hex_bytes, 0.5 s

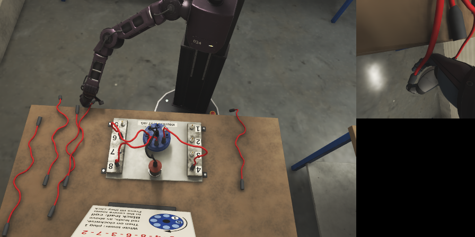R -366 1321 728, 21 87 44, -83 40 -39, 34, tips 12 16 104, 20 62 105, 5 62 105, -8 34 56, -18 33 50. Base. Camera 2069, 7 90 44, 100 -8 0

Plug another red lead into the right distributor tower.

7FB803804800800800DF68198D98007E879880D7E379181A800800800800800800800800800
